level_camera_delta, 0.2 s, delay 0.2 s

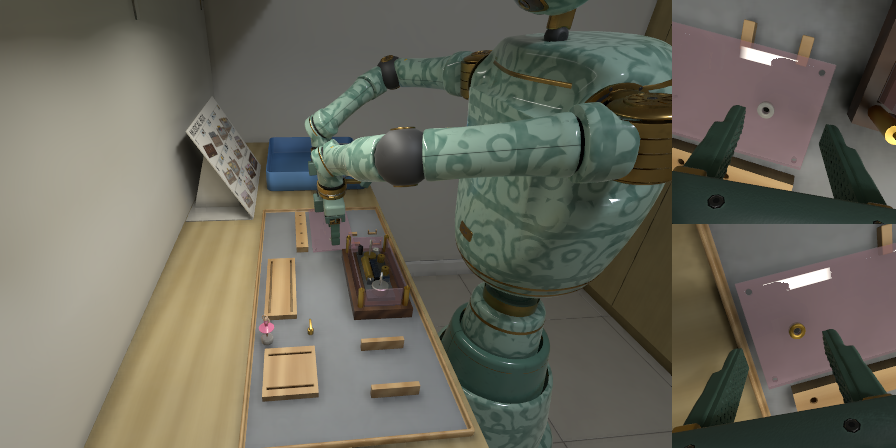R -13 508 1040, 9 99 -13, 11 -14 -98, 62. L 9 517 873, 6 98 18, 13 17 -98, 62. Base. Camera 570, 1 49 87, 100 -3 0

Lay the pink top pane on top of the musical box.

R501511500501501501500 L499510498500500501500 B500500500
